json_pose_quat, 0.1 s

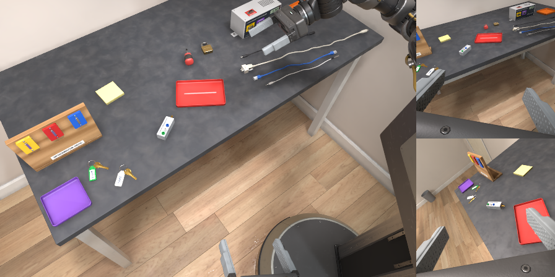R 404 -477 285, 83 37 -41, 28 -92 -27, 110. L 423 91 253, 27 -88 -38, -94 -16 -31, 110. Camera 502 226 888, 4 -52 -86, -100 -7 0
{"right": {"position": [0.404, -0.477, 0.285], "rotation": [0.191, -0.837, -0.051, -0.510], "gripper": 0.110}, "left": {"position": [0.423, 0.091, 0.253], "rotation": [0.249, 0.574, -0.600, 0.498], "gripper": 0.110}}

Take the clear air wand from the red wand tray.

{"right": {"gripper": 0.070}, "left": {"gripper": 0.070}}
